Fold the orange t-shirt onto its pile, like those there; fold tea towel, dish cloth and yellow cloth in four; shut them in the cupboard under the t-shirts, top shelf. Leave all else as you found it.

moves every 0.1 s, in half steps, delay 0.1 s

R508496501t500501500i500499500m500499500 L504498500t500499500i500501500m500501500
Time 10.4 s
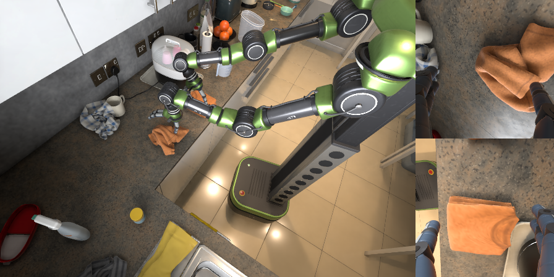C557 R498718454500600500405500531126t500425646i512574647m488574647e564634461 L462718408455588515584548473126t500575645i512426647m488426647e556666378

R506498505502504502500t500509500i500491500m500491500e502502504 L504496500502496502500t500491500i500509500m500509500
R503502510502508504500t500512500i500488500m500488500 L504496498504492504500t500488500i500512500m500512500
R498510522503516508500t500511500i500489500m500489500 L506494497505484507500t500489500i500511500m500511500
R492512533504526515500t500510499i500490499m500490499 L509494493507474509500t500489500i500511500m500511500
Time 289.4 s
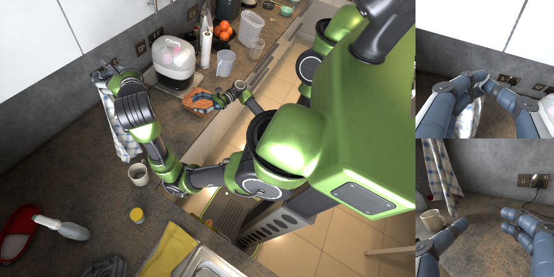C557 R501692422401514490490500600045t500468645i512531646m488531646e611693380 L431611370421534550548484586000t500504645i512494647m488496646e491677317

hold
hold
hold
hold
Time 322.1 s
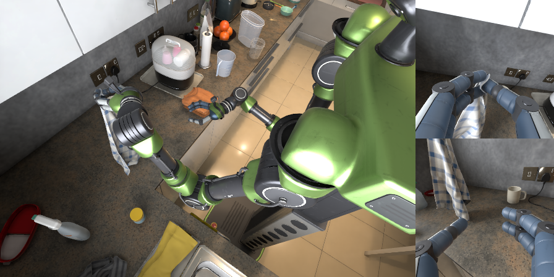C557 R497689403403523497497500600049t500467645i512533647m488532647e624689377 L429624367420534550551493586000t500504645i512494647m488496646e509679308

R509514495499492510500 L540446504499502508500
R509518495501490512500 L540444504499504508500
R508520497499490512500 L536444504497504510500
R508518497499490512500 L528452503497502508500
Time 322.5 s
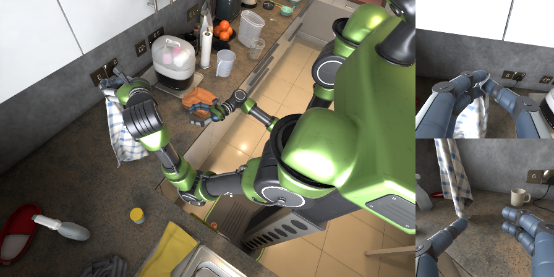C557 R498692402402517492492500600049t500467645i512533647m488532647e624689377 L436614368419530551552497585000t500504645i512494647m488496646e505676311

R506514497499492510500 L520462502499500506500
R506508499 L512480501500500504500
R504504500500498504500 L508490501
hold
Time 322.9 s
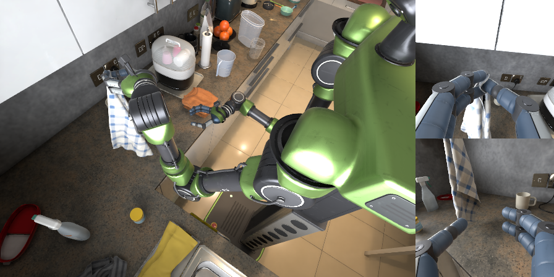C557 R499695402401511487487500599049t500467645i512533647m488532647e623689377 L439608368419528551553500585000t500504645i512494647m488496646e501673314

R502498498
hold
hold
hold
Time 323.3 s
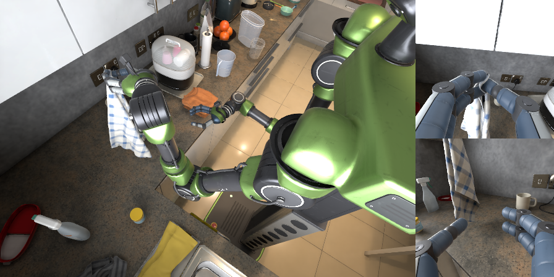C557 R499695402401510487486500599049t500467645i512533647m488532647e623689377 L440607368418527551553500585000t500504645i512494647m488496646e501673314

hold
hold
hold
hold
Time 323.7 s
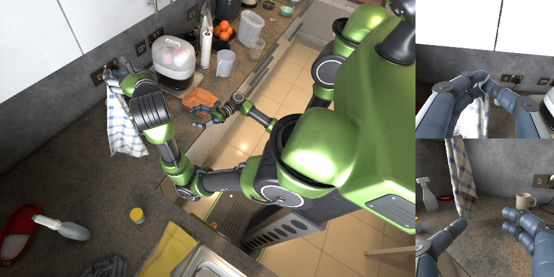C557 R499695402401510487486500599049t500467645i512533647m488532647e623689377 L440607368419527551553500585000t500504645i512494647m488496646e501673314

hold
hold
hold
hold
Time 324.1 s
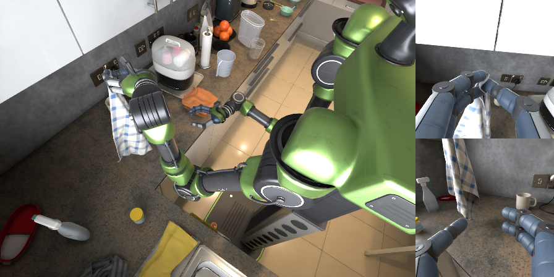C557 R499695402401510487486500599049t500467645i512533647m488532647e623689377 L440607368419527551553500585000t500504645i512494647m488496646e501673314

hold
hold
hold
hold
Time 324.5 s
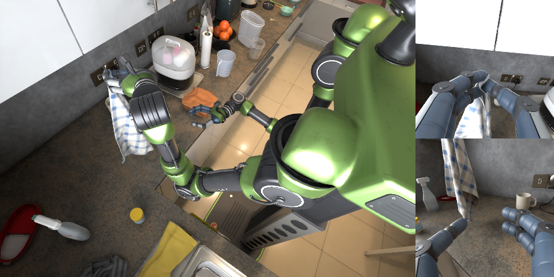C557 R499695402401510487486500599049t500467645i512533647m488532647e623689377 L440607368419527551553500585000t500504645i512494647m488496646e501673314

hold
hold
hold
hold
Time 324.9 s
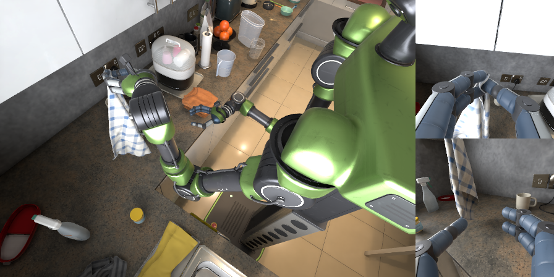C557 R499695402401510487486500599049t500467645i512533647m488532647e623689377 L440607368419527551553500585000t500504645i512494647m488496646e501673314

hold
hold
hold
hold
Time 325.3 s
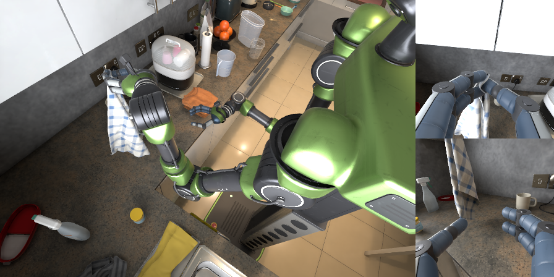C557 R499695402401510487486500599049t500467645i512533647m488532647e623689377 L440607368419527551553500585000t500504645i512494647m488496646e501673314

hold
hold
hold
hold
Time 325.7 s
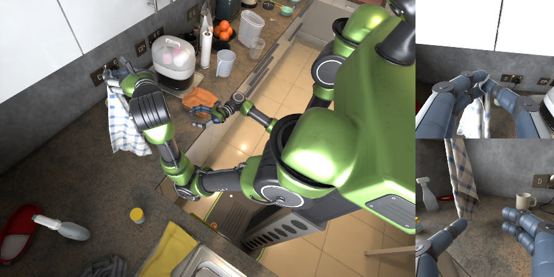C557 R499695402401510487486500599049t500467645i512533647m488532647e623689377 L440607368419527551553500585000t500504645i512494647m488496646e501673314

hold
hold
hold
hold
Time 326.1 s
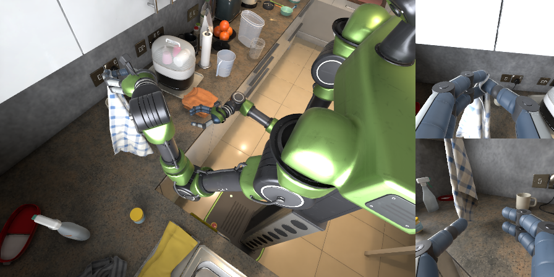C557 R499695402401510487486500599049t500467645i512533647m488532647e623689377 L440607368419527551553500585000t500504645i512494647m488496646e501673314

hold
hold
hold
hold
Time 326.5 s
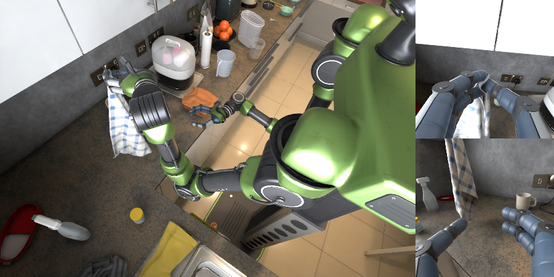C557 R499695402401510487486500599049t500467645i512533647m488532647e623689377 L440607368419527551553500585000t500504645i512494647m488496646e501673314

hold
hold
hold
hold
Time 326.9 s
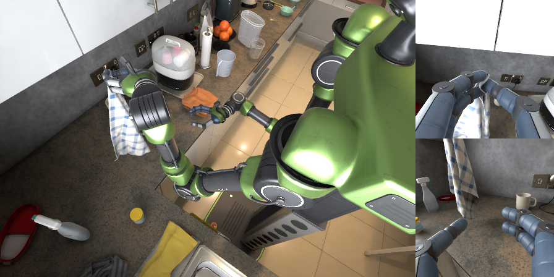C557 R499695402401510487486500599049t500467645i512533647m488532647e623689377 L440607368419527551553500585000t500504645i512494647m488496646e501673314

hold
hold
hold
hold
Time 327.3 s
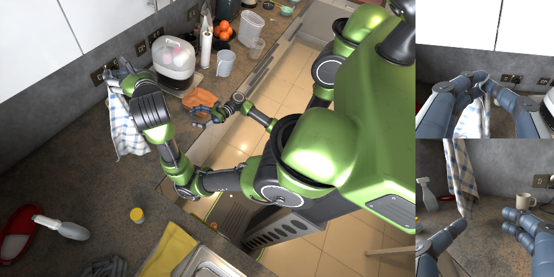C557 R499695402401510487486500599049t500467645i512533647m488532647e623689377 L440607368419527551553500585000t500504645i512494647m488496646e501673314

hold
hold
hold
hold
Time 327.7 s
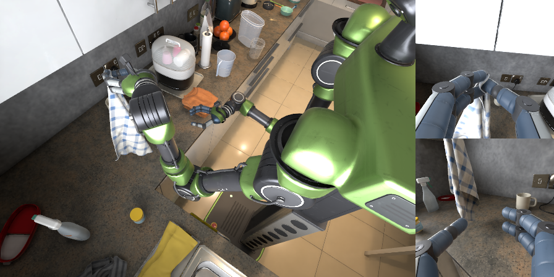C557 R499695402401510487486500599049t500467645i512533647m488532647e623689377 L440607368419527551553500585000t500504645i512494647m488496646e501673314

hold
hold
hold
hold
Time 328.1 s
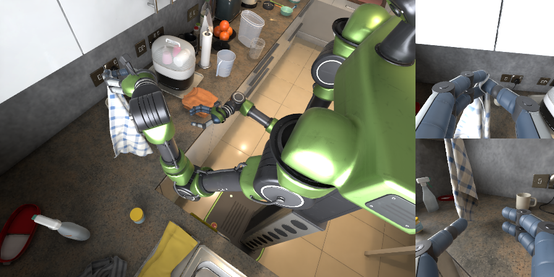C557 R499695402401510487486500599049t500467645i512533647m488532647e623689377 L440607368419527551553500585000t500504645i512494647m488496646e501673314

hold
hold
hold
hold
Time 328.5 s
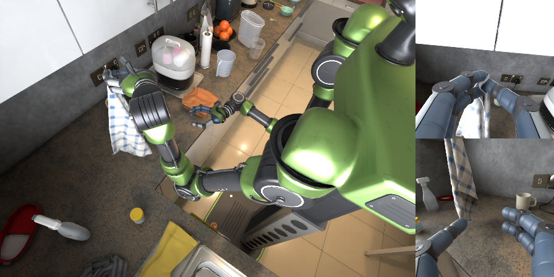C557 R499695402401510487486500599049t500467645i512533647m488532647e623689377 L440607368419527551553500585000t500504645i512494647m488496646e501673314

hold
hold
hold
hold
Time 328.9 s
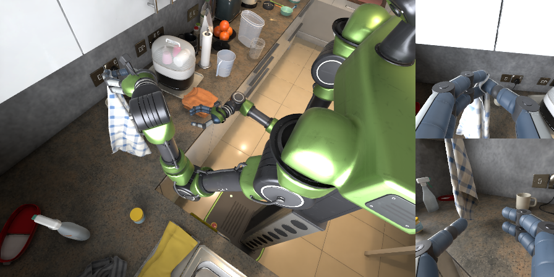C557 R499695402401510487486500599049t500467645i512533647m488532647e623689377 L440607368419527551553500585000t500504645i512494647m488496646e501673314

hold
hold
hold
hold
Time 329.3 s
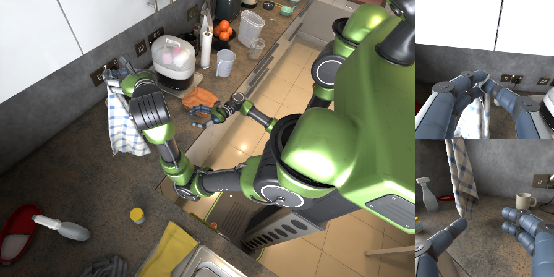C557 R499695402401510487486500599049t500467645i512533647m488532647e623689377 L440607368419527551553500585000t500504645i512494647m488496646e501673314

hold
hold
hold
hold
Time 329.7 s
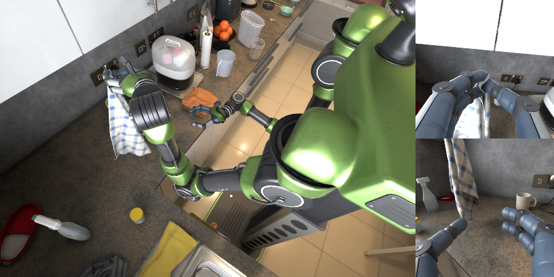C557 R499695402401510487486500599049t500467645i512533647m488532647e623689377 L440607368419527551553500585000t500504645i512494647m488496646e501673314

hold
hold
hold
hold
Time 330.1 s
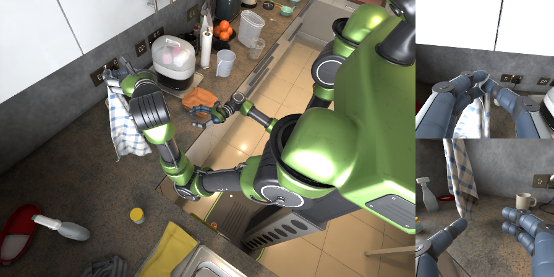C557 R499695402401510487486500599049t500467645i512533647m488532647e623689377 L440607368419527551553500585000t500504645i512494647m488496646e501673314

R492502495500502500500t500501500i500499500m500499500
R481506490500504500500t500507499i500494499m500494499
R466510482502508502500t500503500i500497500m500497500
R456512475502512502500t500507499i500494499m500494499
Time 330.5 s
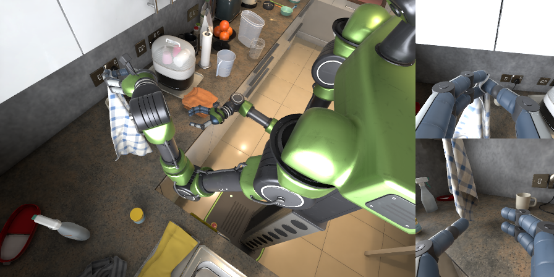C557 R497696401401510488488500599043t500470645i512530646m488530646e622689377 L440607368418527551553500585000t500504645i512494647m488496646e501673314

R449514472500514504500t500517495i500486497m500486497
R447516470500514504500t500503500i500497500m500497500
R445516472500514504500t500495502i500503501m500503501
R445516472500514504500t500490503m500507502
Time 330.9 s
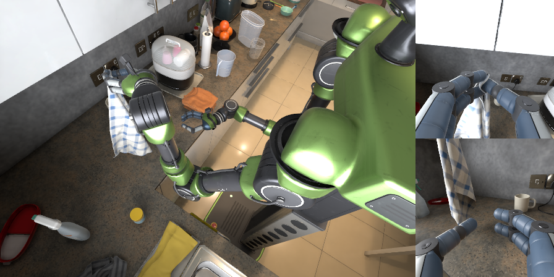C557 R488698397400508496496500600026t500479643i512522645m488522645e622689380 L440607368418527551553500585000t500504645i512494647m488496646e501673314

R445514474502514504500
R444514476502514504500
R442512480502514504500
R442512482500514504500
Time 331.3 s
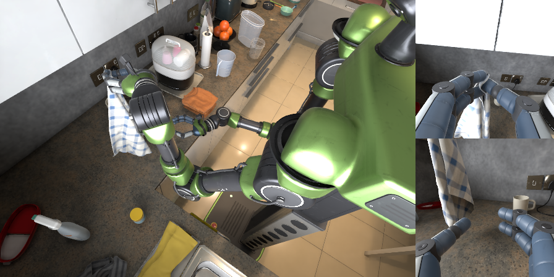C557 R477701392400505505505499600039t500471645i512527646m488527647e618690384 L440607368418527551553500585000t500504645i512494647m488496646e501673314

R441510484500512504500
R441510485500512504500
R439508487502512504500
R441508487502512504500
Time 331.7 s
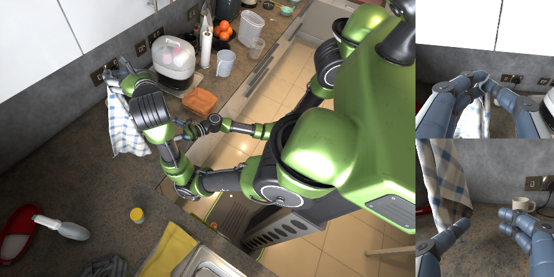C557 R466703390401503513513500599040t500471645i512528646m488528647e610690386 L440607368418527551553500585000t500504645i512494647m488496646e501673314

R444506482500510502500
R446506476500510502500
R451504468
R454502461500504502500
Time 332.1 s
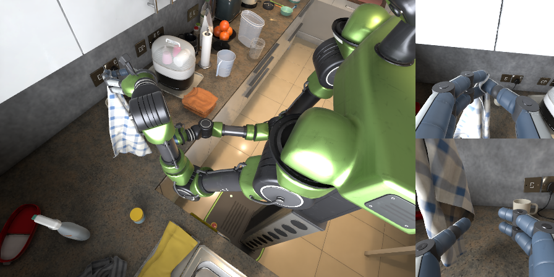C557 R455704386402501520520500598040t500471645i512528646m488528647e600690387 L440607368418527551553500585000t500504645i512494647m488496646e501673314

R459500455
R461498453
R470498461
R479498470
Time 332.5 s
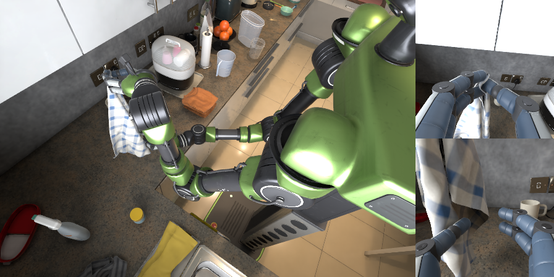C557 R447705379402500521521500598040t500471645i512528646m488528647e592688386 L440607368418527551553500585000t500504645i512494647m488496646e501673314

R490498483
hold
hold
hold
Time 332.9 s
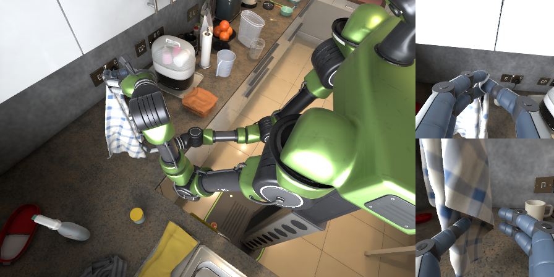C557 R445705376402500521521500598040t500471645i512528646m488528647e588688385 L440607368419527551553500585000t500504645i512494647m488496646e501673314

hold
hold
hold
R502498502
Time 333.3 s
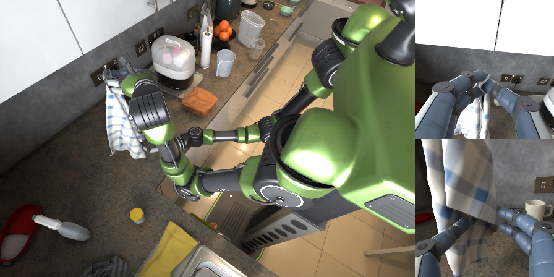C557 R445705376402500521521500598040t500471645i512528646m488528647e588688385 L440607368419527551553500585000t500504645i512494647m488496646e501673314

hold
hold
hold
hold
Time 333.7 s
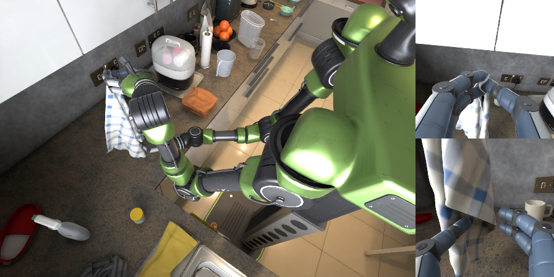C557 R445705376402500521521500598040t500471645i512528646m488528647e588688385 L440607368419527551553500585000t500504645i512494647m488496646e501673314

hold
hold
hold
hold
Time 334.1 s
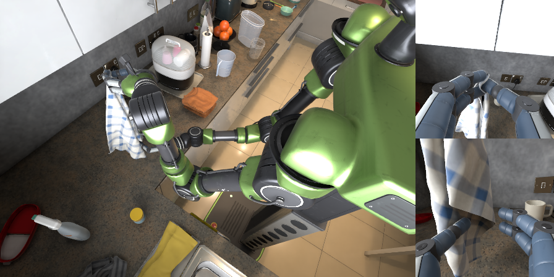C557 R445705376402500521521500598040t500471645i512528646m488528647e588688385 L440607368419527551553500585000t500504645i512494647m488496646e501673314

hold
hold
hold
hold
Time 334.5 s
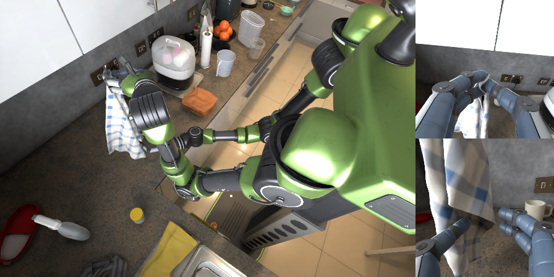C557 R445705376402500521521500598040t500471645i512528646m488528647e588688385 L440607368419527551553500585000t500504645i512494647m488496646e501673314

hold
hold
hold
hold
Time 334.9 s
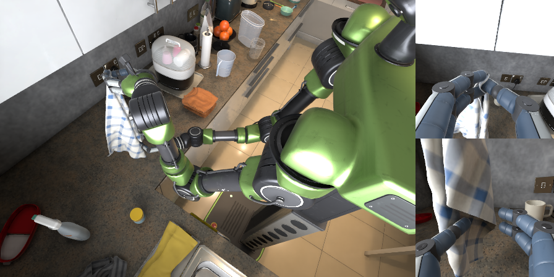C557 R445705376402500521521500598040t500471645i512528646m488528647e588688385 L440607368419527551553500585000t500504645i512494647m488496646e501673314

hold
hold
hold
hold
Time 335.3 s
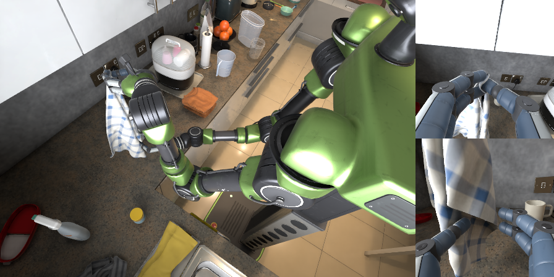C557 R445705376402500521521500598040t500471645i512528646m488528647e588688385 L440607368419527551553500585000t500504645i512494647m488496646e501673314

hold
R504496496500504500500
R505494492500508500500
R506492487500514500500
R504490484500518500500
R504488484500518500500
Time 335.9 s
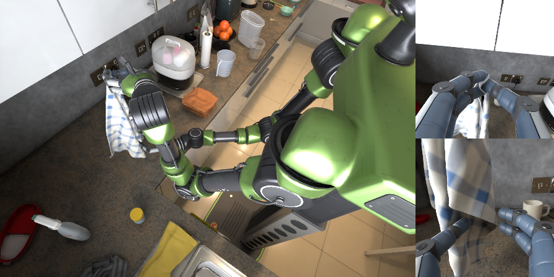C557 R445704375403500525525500597040t500471645i512528646m488528647e589688384 L440607368419527551553500585000t500504645i512494647m488496646e501673314

R506484485502514500500
R505480490500510500500
R505474494
R504470498
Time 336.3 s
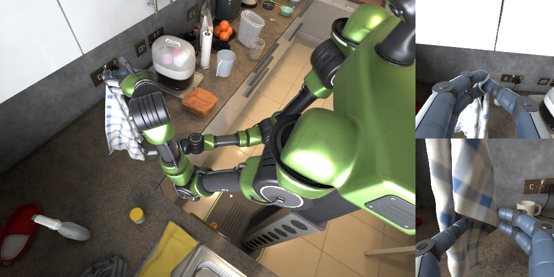C557 R445702373406500534534499594040t500471645i512528646m488528647e589688383 L440607368419527551553500585000t500504645i512494647m488496646e501673314

R504470498
R504474500
R504480500
hold
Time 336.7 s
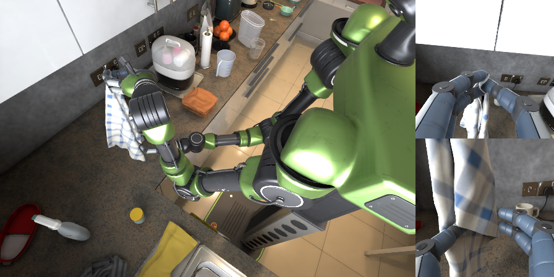C557 R446697372406500535535500594040t500471645i512528646m488528647e589688383 L440607368419527551553500585000t500504645i512494647m488496646e501673314

hold
R502496500
hold
hold
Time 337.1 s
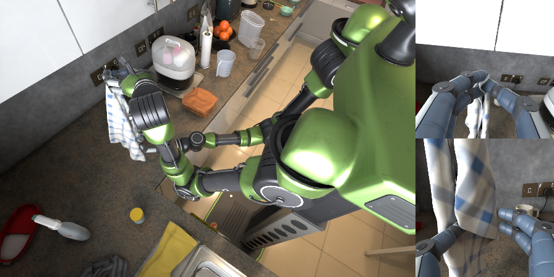C557 R446696372406500535535500594040t500471645i512528646m488528647e590688383 L440607368419527551553500585000t500504645i512494647m488496646e501673314

hold
hold
hold
hold
